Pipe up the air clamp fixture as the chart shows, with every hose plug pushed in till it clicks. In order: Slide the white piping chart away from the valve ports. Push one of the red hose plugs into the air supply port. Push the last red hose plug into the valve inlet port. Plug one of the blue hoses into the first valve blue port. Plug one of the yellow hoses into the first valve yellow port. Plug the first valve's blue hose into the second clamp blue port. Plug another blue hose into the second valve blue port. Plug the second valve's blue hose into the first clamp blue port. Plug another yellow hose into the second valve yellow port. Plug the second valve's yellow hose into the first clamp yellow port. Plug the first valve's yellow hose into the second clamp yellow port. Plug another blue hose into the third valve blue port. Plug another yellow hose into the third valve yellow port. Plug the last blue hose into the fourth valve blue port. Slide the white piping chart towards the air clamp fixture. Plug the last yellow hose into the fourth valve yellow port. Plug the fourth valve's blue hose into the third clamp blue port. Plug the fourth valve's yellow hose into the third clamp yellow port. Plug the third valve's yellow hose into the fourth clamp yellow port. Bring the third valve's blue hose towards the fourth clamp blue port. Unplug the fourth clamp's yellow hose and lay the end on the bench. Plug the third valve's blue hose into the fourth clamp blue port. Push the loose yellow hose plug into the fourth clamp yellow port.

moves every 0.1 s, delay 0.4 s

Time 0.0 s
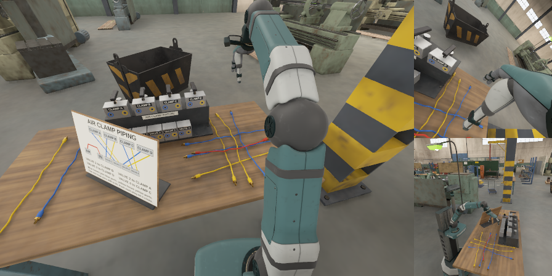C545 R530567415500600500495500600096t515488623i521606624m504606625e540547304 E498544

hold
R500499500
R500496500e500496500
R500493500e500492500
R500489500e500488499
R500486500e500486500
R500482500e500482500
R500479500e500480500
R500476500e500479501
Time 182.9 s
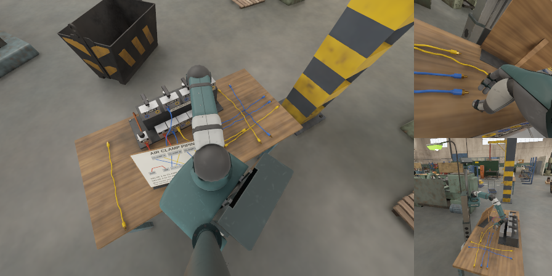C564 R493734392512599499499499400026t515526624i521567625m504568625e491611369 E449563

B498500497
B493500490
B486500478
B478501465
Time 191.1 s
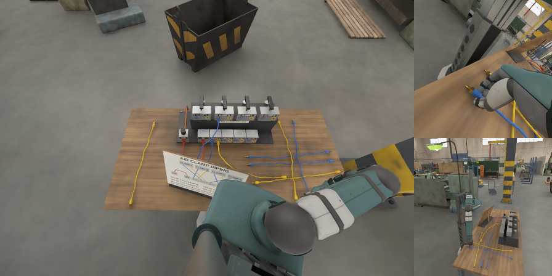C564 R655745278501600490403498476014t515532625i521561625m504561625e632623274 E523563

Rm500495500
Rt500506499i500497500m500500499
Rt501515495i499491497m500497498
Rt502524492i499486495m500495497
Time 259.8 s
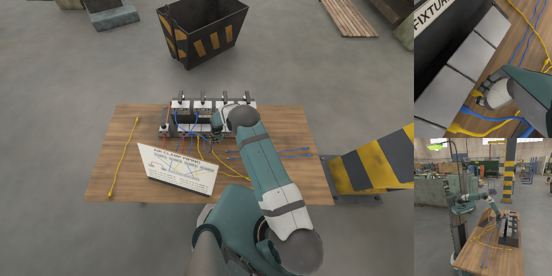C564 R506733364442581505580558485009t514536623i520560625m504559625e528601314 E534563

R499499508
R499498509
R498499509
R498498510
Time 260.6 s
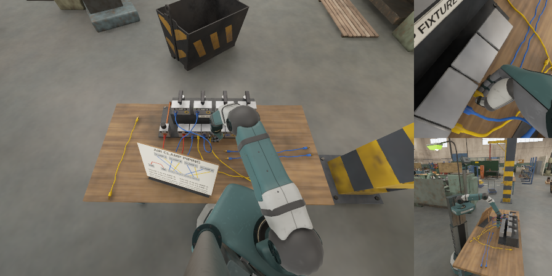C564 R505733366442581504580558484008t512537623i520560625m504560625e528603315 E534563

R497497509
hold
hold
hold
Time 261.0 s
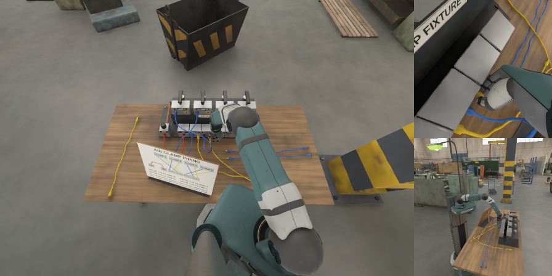C564 R505733368442581503580558485008t511537623i520561625m504560625e528604315 E534563

hold
R498499504501500500500
R499499502
R500499499500500500500
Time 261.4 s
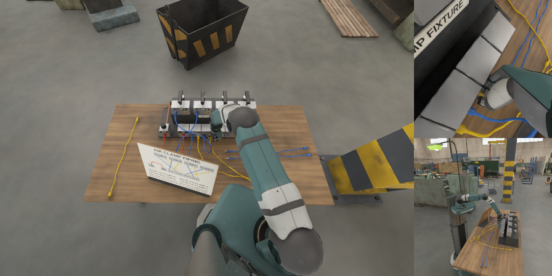C564 R505733368442582503580558485008t511538623i520561625m504560625e528604315 E534563

R500500498
R500500498
R500500498
hold
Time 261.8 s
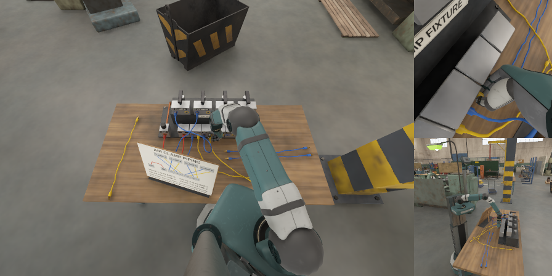C564 R505733367442582503580558484008t512537623i520561625m504560625e528603315 E534563

hold
hold
hold
hold
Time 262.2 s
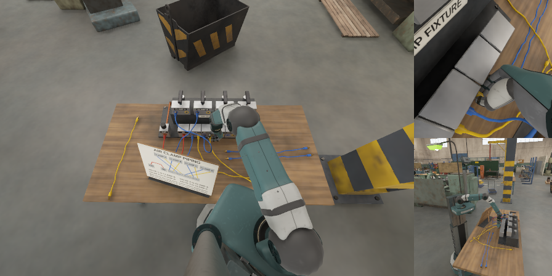C564 R505733367442581504580558485008t513537623i520560625m504560625e528603314 E534563

Rt504517494i500486495
Rt503506498i501494498m500499499
Rt502494501i501503500m500505500
Rt502490501i500507500m500507500
Rt502489501i500507500m500508501
Rm500504501
Rt500497500i500502500
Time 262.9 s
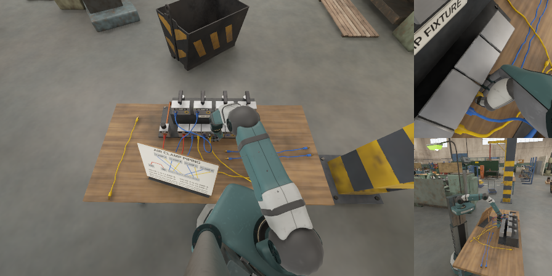C564 R505733367442581503580558485011t514535623i521561625m504561625e528603314 E534563

hold
R503495497t500501500i500499500
R508488493500501500500
R513478484500502500500
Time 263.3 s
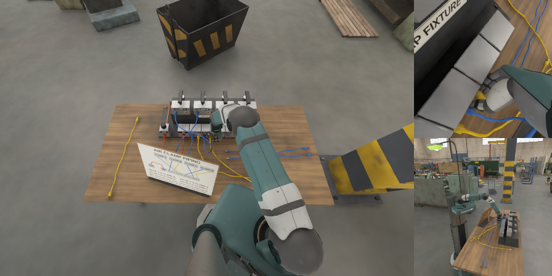C564 R505733367442582503580558484028t515525624i521568625m504568626e528603314 E534563

R516470471499502500500
R522471459498505499500
R532479452495512498500
R541489452492519497500
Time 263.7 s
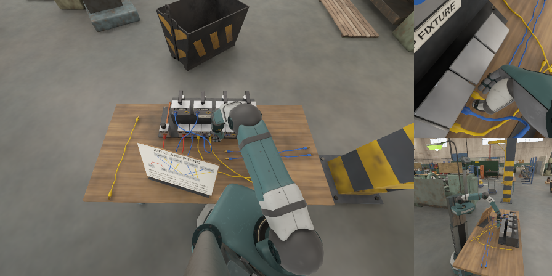C564 R508728363442581504580558483026t515526624i521567625m504568626e529596314 E534563

R547496454490523496500
R549500455489526495500
R549501455489528495500
R549501455489529494500
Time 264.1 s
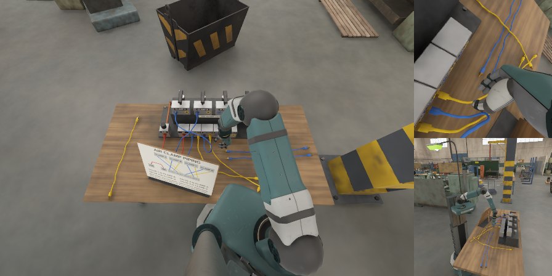C564 R521719346445583509578554468026t515526624i521567625m504568626e535580310 E534563

R549501455489529494500
R548501456488530494500
R547501457488532494500
R546501457488534494500
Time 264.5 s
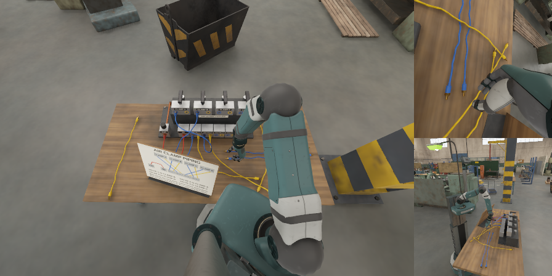C564 R543719328457589516561542433026t515526624i521567625m504568626e547576310 E534563

R545501458488534494500
R543502460488534495500
R542502462488534495500
R540503464488534496500
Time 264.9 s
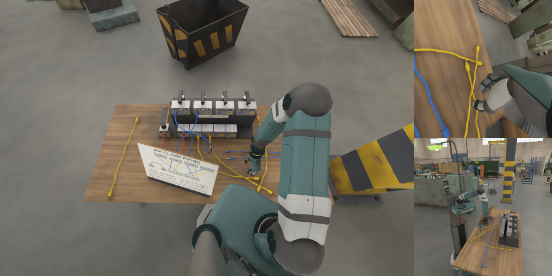C564 R567720307474595517522523405026t515526624i521567625m504568626e565575309 E534563

R539505466488533497500
R533513471489528497500
R524524479492521498500
R513528489495513498500
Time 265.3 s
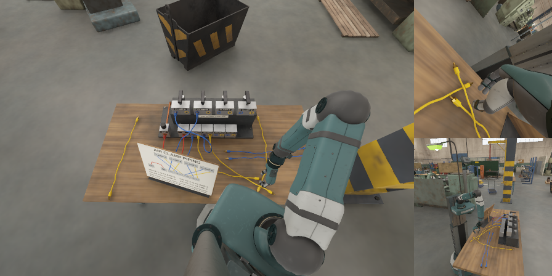C564 R585721292486598511475508403026t515526624i521567625m504568626e587578304 E534563

R505525496497506499500
R500516499
R499507500
hold
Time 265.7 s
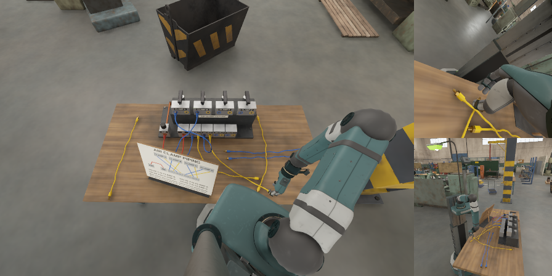C564 R594729284490599505451499413026t515526624i521567625m504568626e603589299 E534563

hold
R500508501t500499500i500501500m500501500
R500516501
R500522500
